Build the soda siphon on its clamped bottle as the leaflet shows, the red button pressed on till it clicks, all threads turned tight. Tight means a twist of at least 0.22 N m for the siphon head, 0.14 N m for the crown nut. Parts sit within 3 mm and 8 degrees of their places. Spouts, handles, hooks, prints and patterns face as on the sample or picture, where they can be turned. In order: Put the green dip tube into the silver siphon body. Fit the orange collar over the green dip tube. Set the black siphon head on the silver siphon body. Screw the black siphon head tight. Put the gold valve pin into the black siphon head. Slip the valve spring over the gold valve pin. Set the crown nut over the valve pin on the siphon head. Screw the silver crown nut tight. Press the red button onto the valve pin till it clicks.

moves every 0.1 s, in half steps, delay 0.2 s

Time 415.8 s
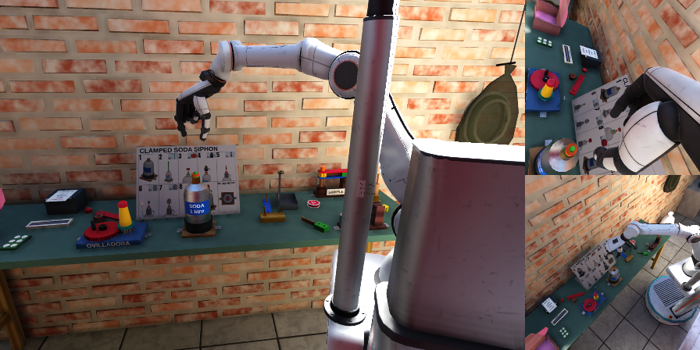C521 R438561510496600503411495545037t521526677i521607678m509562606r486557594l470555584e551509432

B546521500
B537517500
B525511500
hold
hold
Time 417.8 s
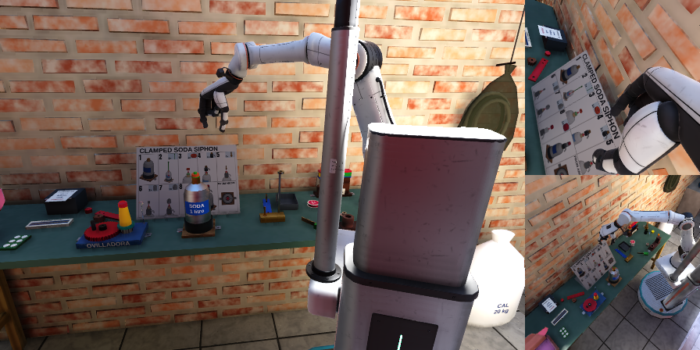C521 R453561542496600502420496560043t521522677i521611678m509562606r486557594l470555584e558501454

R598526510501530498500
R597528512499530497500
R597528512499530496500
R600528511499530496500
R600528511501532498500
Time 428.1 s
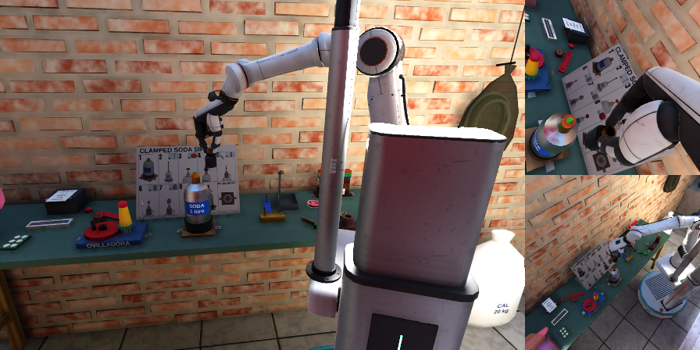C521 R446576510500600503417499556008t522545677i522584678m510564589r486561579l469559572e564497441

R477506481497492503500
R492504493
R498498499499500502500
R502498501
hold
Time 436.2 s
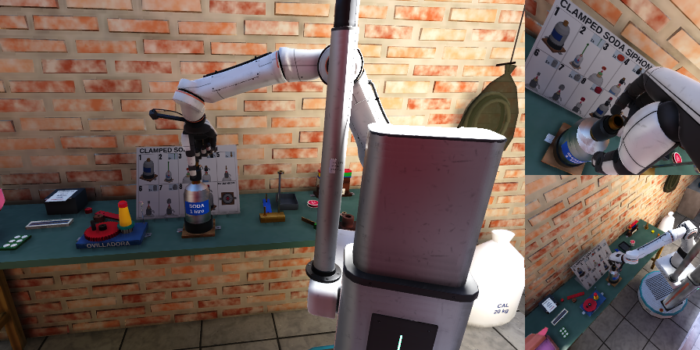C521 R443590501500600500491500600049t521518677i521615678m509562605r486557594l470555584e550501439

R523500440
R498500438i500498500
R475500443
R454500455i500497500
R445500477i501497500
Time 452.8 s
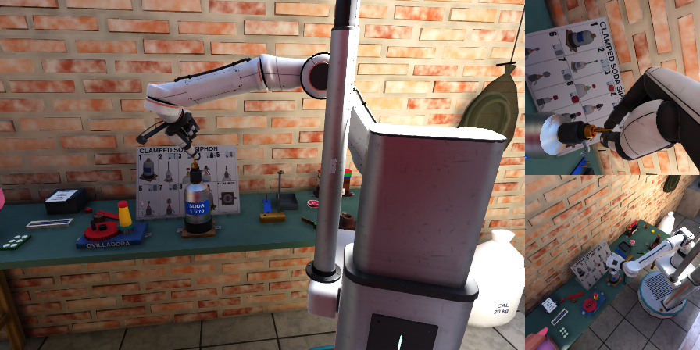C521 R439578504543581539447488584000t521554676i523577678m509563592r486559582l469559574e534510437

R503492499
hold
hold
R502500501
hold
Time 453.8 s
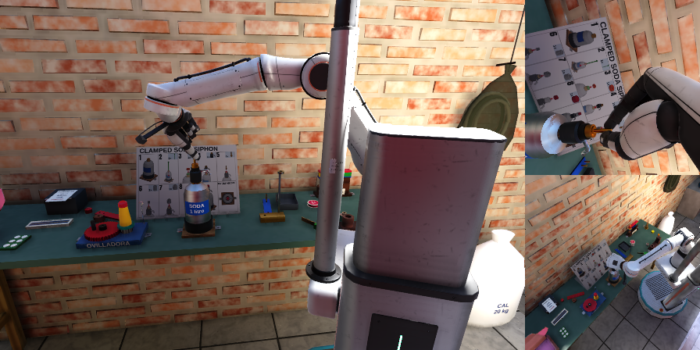C521 R439578503543581539447488584000t521554677i523577678m509563592r486559582l469559574e534510437

hold
hold
R502502501
R502506501
R502506501
R502504501
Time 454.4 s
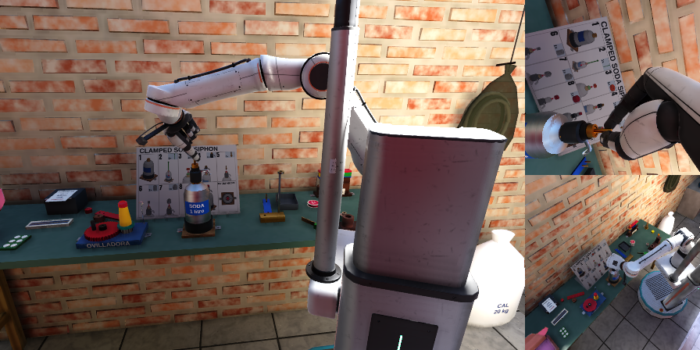C521 R439580503543581539447488584000t521554677i523577678m509563592r486559582l469559574e534510437

hold
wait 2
Rt501503499i501497499
R502496501t501500500i500499500
R502494501t500499500i500501500
R504492501t500499500i500502500
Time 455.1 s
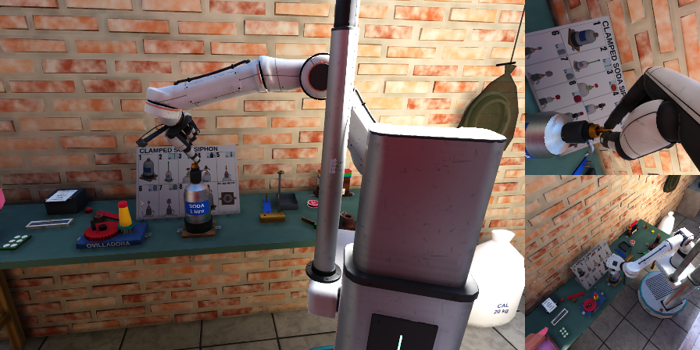C521 R439581503543581539447488584000t521553677i523578678m509563592r486559582l469559574e534510437

R504490499t500498500i500502500
R504484499t500497500i500503500
R504474501t500492500i498509500m500499504r500499503l501498503
R511464504498498499500t500487500i498514500m500499507l500498505
R535464514497496501500t500484500i498518500m500500505r500498509l500499505
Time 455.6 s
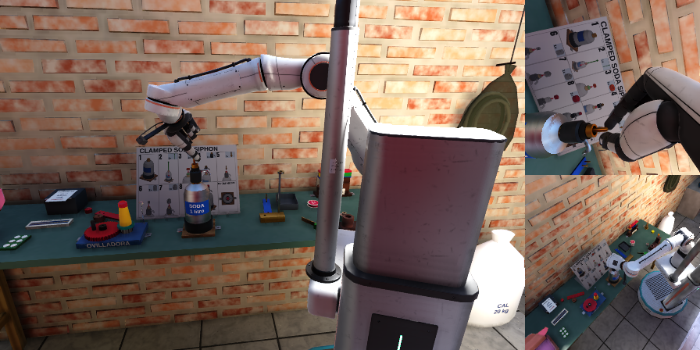C521 R439578503543581539447488584000t521550677i523580678m509562592r486559582l469559574e534509437

R563470526497494501500t500486500i499515500m500500503l500500504
R585484536495492502500t500492500m500500503r500499506
R598494542495490502500r500500503l501500502
R603502544495490502500m500500503r500500502l501500502
R601508543495490502500m500500503
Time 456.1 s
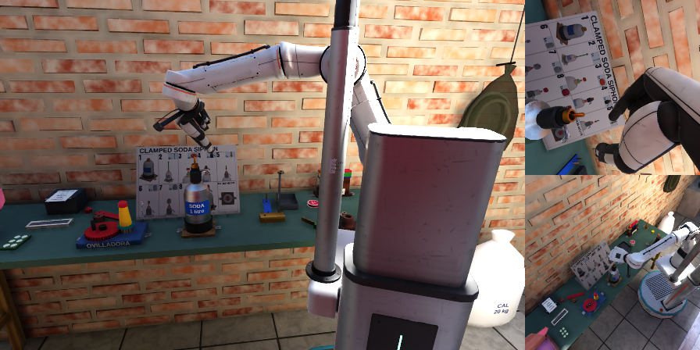C521 R450571508541583539443489582028t521532677i521601678m509562599r486557591l469557581e548502437

R600510543495488502500m500500503l500499502
R600510543493488502500m499500503
R602508541493490502500m499501503
R600508543495490502500l501499501
R601506543495488502500
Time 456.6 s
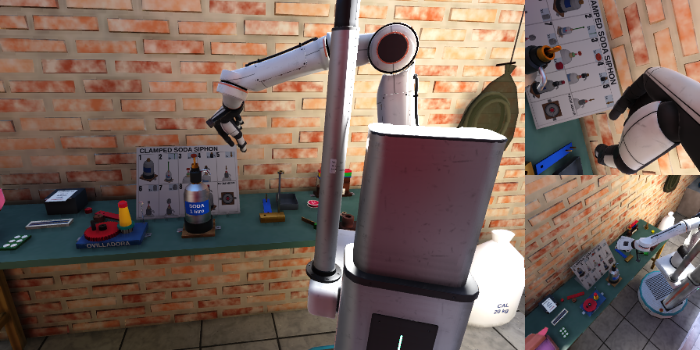C521 R478574520534586539434492575030t521531677i521602678m509561604r486557593l469556584e574495434

R602506541493488502500
R602504541493488502500
R602504541495488502500
R596502539495490502500
R590502535493490502500
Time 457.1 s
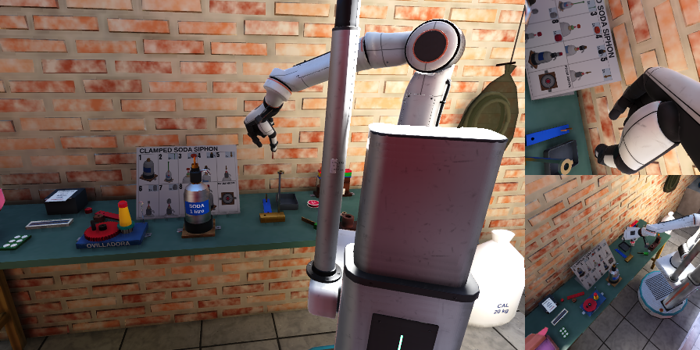C521 R505576531528589536426496567030t521531677i521603678m508562605r486557594l470555585e591495423

R586500534493490502500
R582500532496490501500
R582500532496490501500
R584500533494490500500
R583498535494490500500
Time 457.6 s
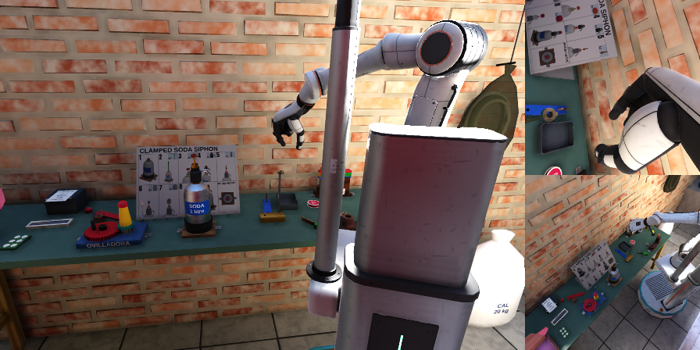C521 R528577540521592534419497559030t521531677i521603678m508562605r486557594l470555585e592496413

R585500536494490500500
R594498541491488501500
R601498543491486501500
R603498546491486501500
R601496545489488501500
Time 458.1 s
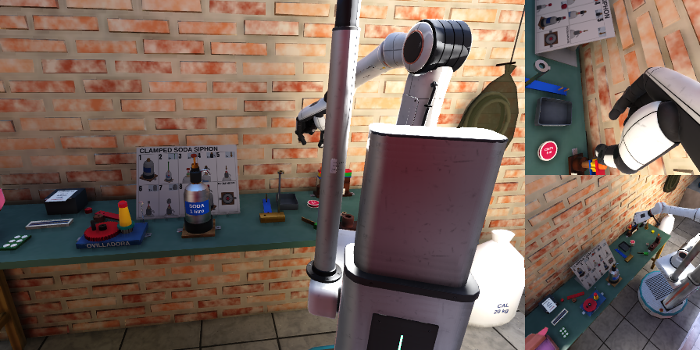C521 R551577549515594529414498550030t521531677i521603678m508562605r486557594l470555585e585495417

R603496546489488501500
R601496545490486499500
R601494545490486499500
R600494547489488501500
R598494548489488501500
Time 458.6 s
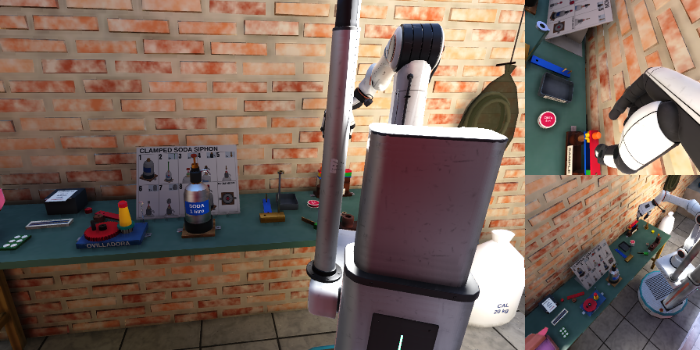C521 R578576561508597523408499539030t521531677i521603678m508562605r486557594l470555585e586495438

R598498548489488501500
R598508548490488499500
R592526546490488499500
R585546542489488501500
R574566536489488501500
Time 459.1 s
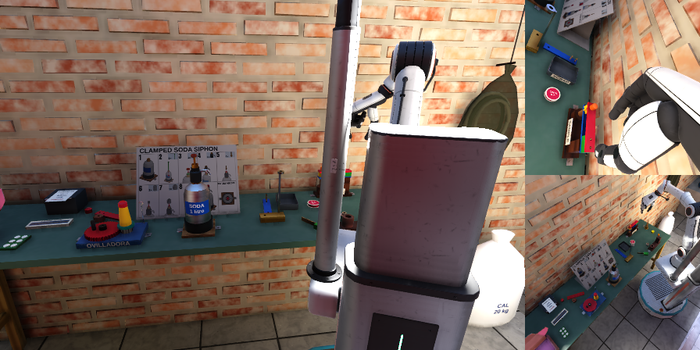C521 R605575574503599515404499527030t521531677i521603678m508562605r486557594l470555585e598502464

R561582532490488499500
R548594527490488499500
R537600521490490499500
R529604514492490499500
R522602510493490502500
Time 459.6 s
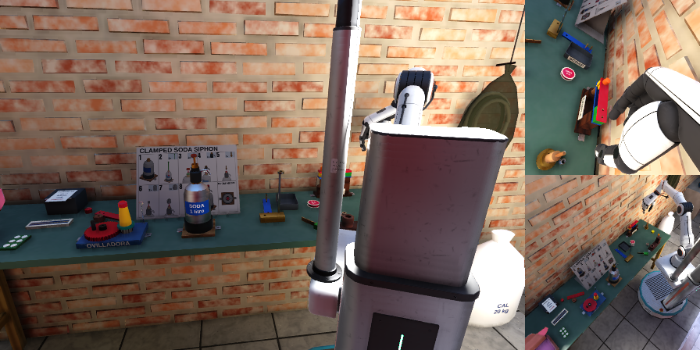C521 R624593583499600506401498516030t521531677i521603678m508562605r486557594l470555585e612521486

R516606510493490502500
R510604508492490499500
R505596504494492500500
R504580501496494501500
R504562501498494499500
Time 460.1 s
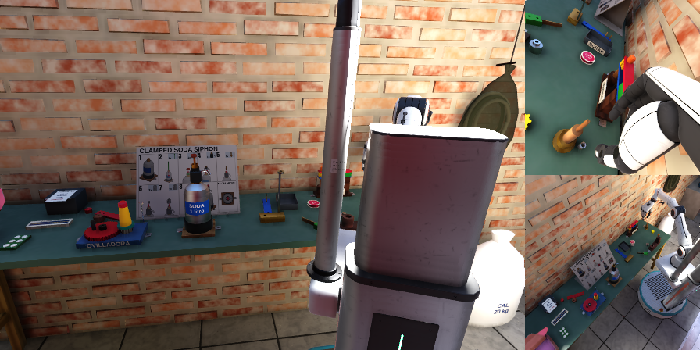C521 R629622586497600497400497507030t521531677i521603678m508562605r486557594l470555585e619541499

R500544500498496499500
R501526498
R501508498
hold
hold
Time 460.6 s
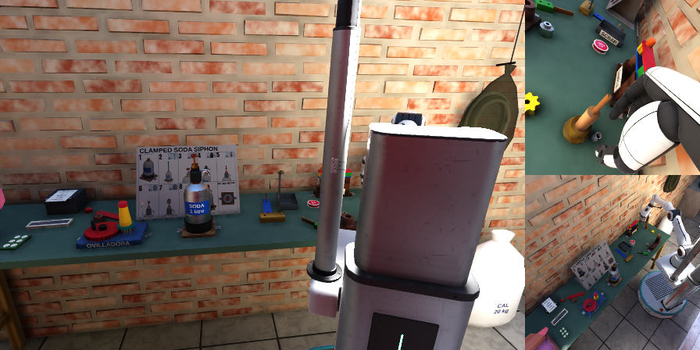C521 R630639586497600494400497503030t521531677i521603678m508562605r486557594l470555585e621552504

hold
hold
R497498497
hold
hold
hold
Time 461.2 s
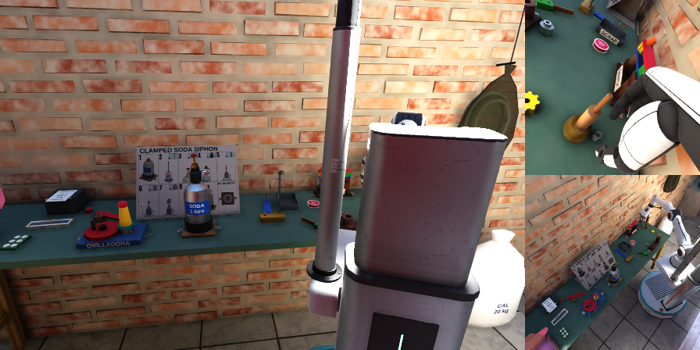C521 R630638586497600494400497503030t521531677i521603678m508562605r486557594l470555585e621552504

R499508497t500506500i500493500
R499520496
R499532496i500493500
R499534496t500505500i500493500
R501526496t500504500i500493500
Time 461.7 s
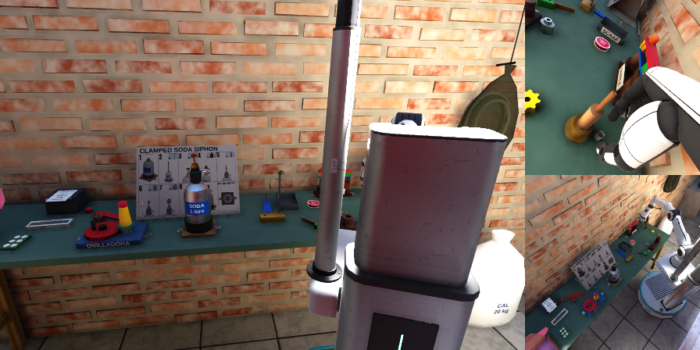C521 R630642586497600494400497503022t521536677i522597679m508562605r486557594l470555585e621552504

R501516498t500504500i500493500
Rt500505500i500492500
Rt500505500i500493500
Rt500505500i501492500
Rt500505500i501493500
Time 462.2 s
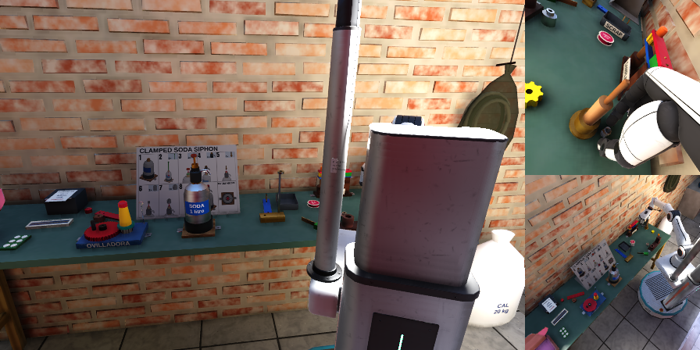C521 R630647586497600494400497503009t521543677i522585679m508562606r486557594l470555585e622555505

Rt500505500i501495499
Rt500505500
Rt500502499i500495499
Rt500504498i500493498m501500497r500501497l500501498
Ri501493498m501499495r500500496l501500496
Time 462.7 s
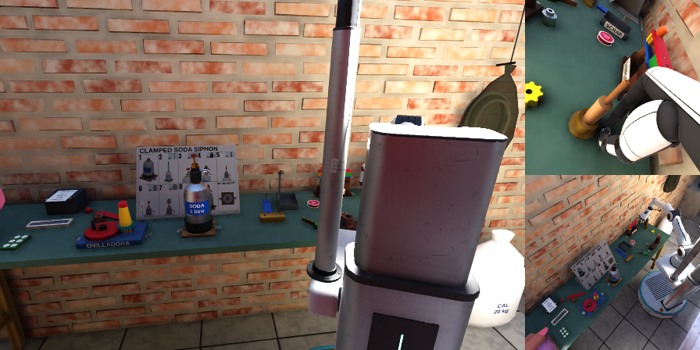C521 R630647586497600494400497503002t521548677i523580679m508562606r486557594l470555585e622554505

Rt500505499r500500496l501500496
Ri501495499m500500495r500501496l501501497
hold
Rt501505499m500501497r500501497l500501498
R499488497
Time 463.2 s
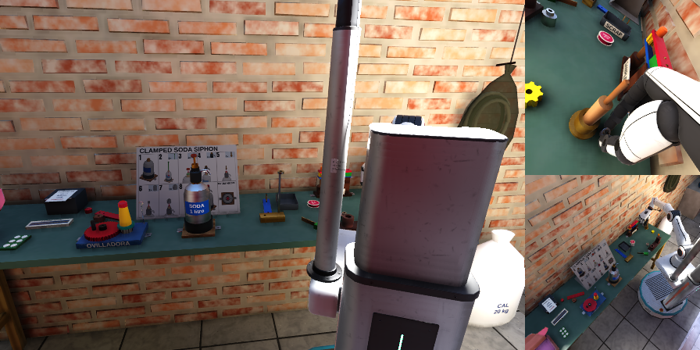C521 R630647586497600494400497503002t521547677i523578679m509562599r486557588l470556580e622554505

R499474497
R499454497
R499438497
R497420497500498500500
R495406496
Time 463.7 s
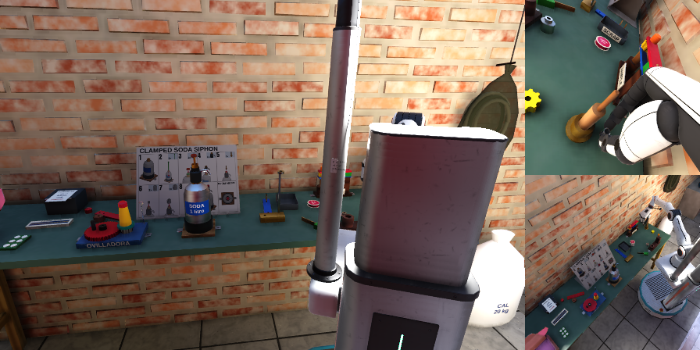C521 R629640586497600494400497503002t521547677i523578679m509563597r486558586l470557578e621552504

R491396495500498500500
R486394491500498500500
R480394489500498500500
R476396490500498500500
R468400487500498500500
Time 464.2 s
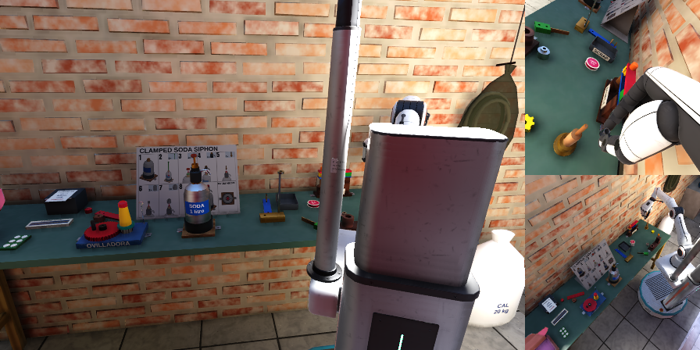C521 R627611585497600496400497501002t521547677i523578679m509563597r486558586l470557578e618539499

R461402484500498500500
R450408481500498500500
R441416475
R428430471498498499500
R417444470500498500500
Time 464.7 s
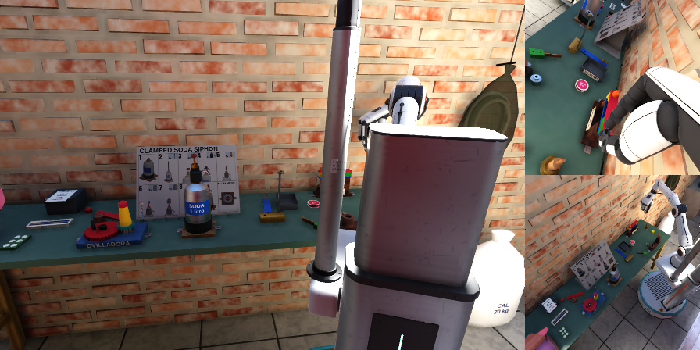C521 R617588582498600497400498499002t521547677i523578679m509563597r486558586l470557578e613530494

R408466466500498500500
R405482463499498502500
R400494464499498502500
R403500462
R404502461502498501500
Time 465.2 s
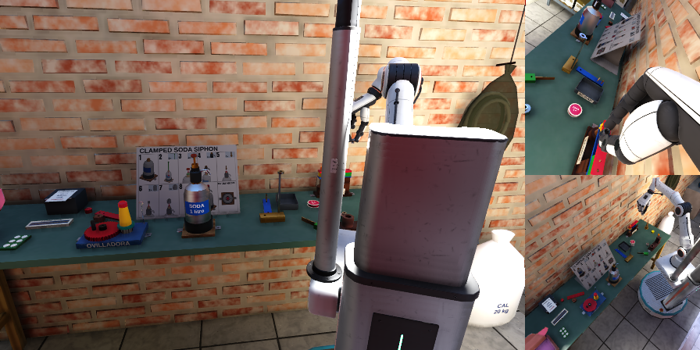C521 R593577573499600497400499497002t521547677i523578679m509563597r486558586l470557578e600514483

R402500460
R402498458
R403498456
R407496456501498503500
R407496456
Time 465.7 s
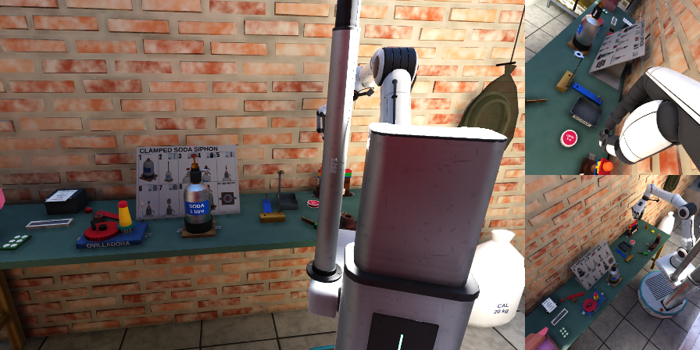C521 R563578562500600497400500496002t521547677i523578679m509563597r486558586l470557578e588503468

R406494453
R407494451
R407492451
R407492449499498504500
R410490448
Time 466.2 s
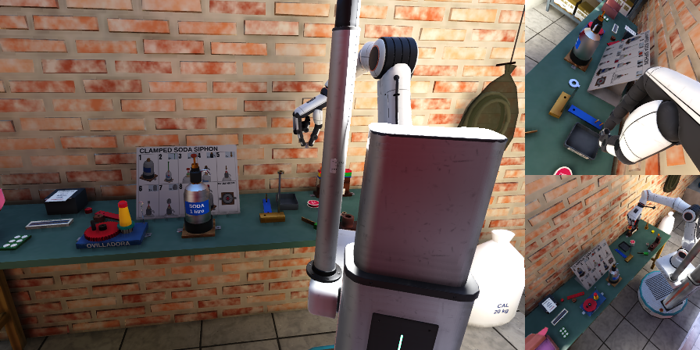C521 R540577551500600498400500495002t521547677i523578679m509563597r486558586l470557578e582499458

R409490450
R409490450
R407490451
R407490451
R407488451
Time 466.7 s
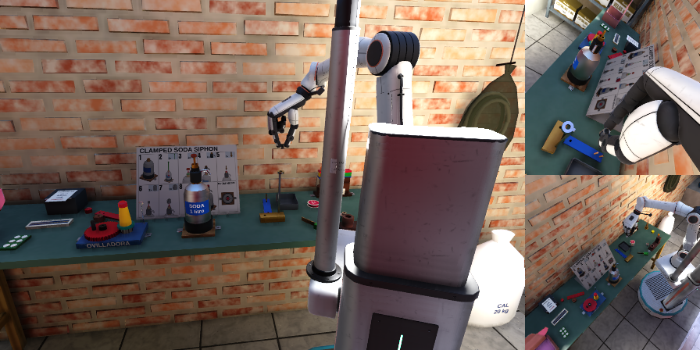C521 R515576538500600497400500494002t521547677i523578679m509563597r486558586l470557578e578497450

R408488454499500504500
R407490456
R407490456
R406490455
R405490457499500504500
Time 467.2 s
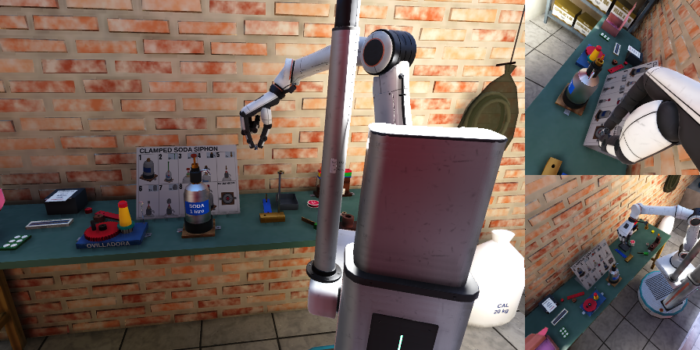C521 R489573526500600496400500494002t521547677i523578679m509563597r486558586l470557578e574496447

R406490459
R406490459499500504500
R405490457
R405494457
R406496459499500504500t502505499i500496499m500500499
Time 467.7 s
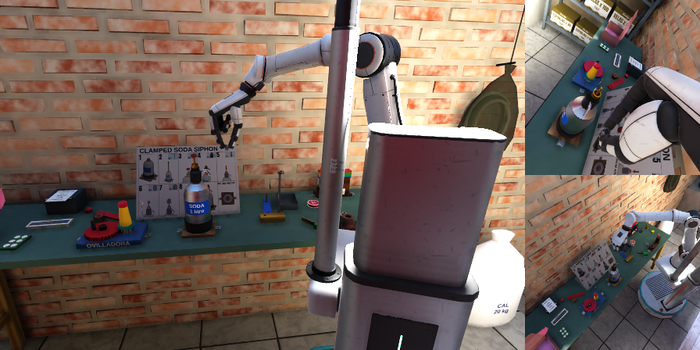C521 R462571514500600495400500494002t521547677i523578679m509563597r486558586l470557578e567498449

R415498464
R431502472
R454504480
R476508490499502504500
R491504497
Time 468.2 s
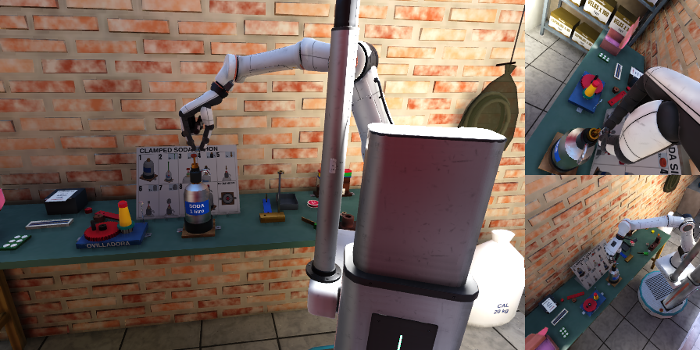C521 R440571505500600494400500494002t523547677i523579679m509563597r486558586l470557578e556502452

hold
hold
hold
hold
hold
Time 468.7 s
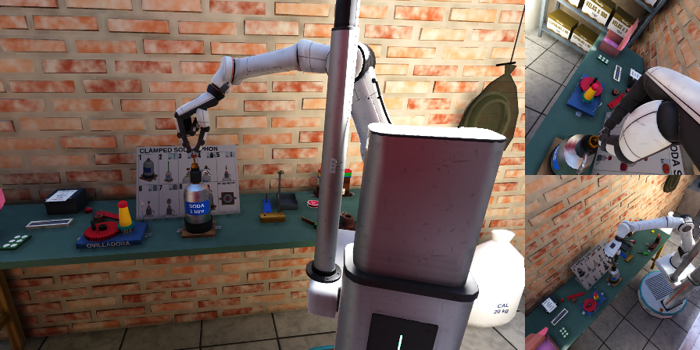C521 R438572504499600493400498495002t523547677i523579679m509563597r486558586l470557578e554502452

R504498501t499505499i501494498
hold
R504498501
hold
hold
R503504499
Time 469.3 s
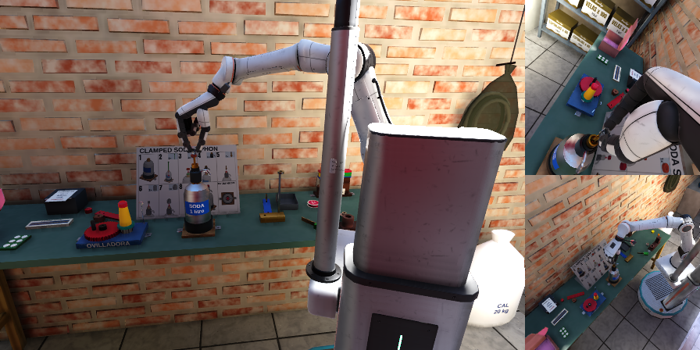C521 R438572504498600494400498495002t521547677i523578679m509563597r486558586l470557578e554502452

R503508497
R501508498
R501506498
R503508499
R503508499
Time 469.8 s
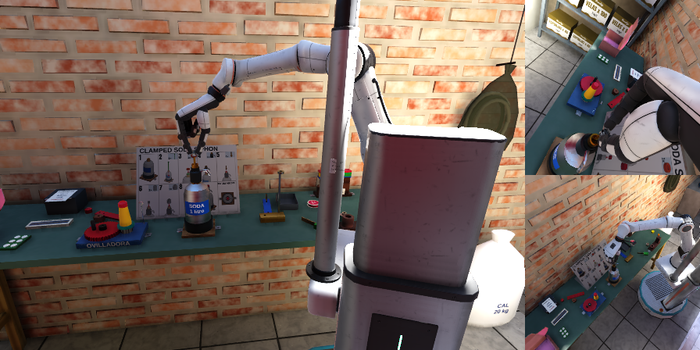C521 R438574504498600494400498495002t521547677i523578679m509563597r486558586l470557578e554502452

hold
R503500499
hold
hold
R502508501
R502518501
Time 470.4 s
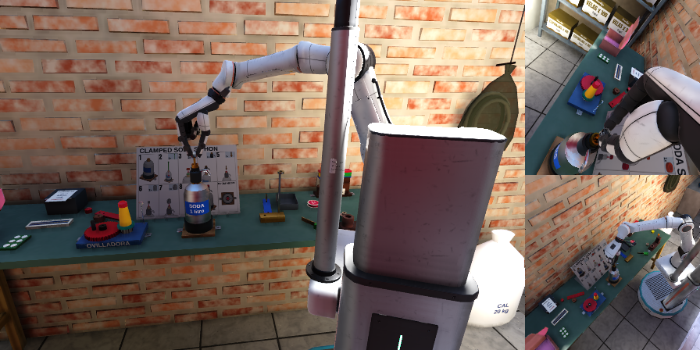C521 R438576504498600493400498495002t521547677i523578679m509563597r486558586l470557578e554502452

R503526499
R503524499
R503522499
R503516499
hold
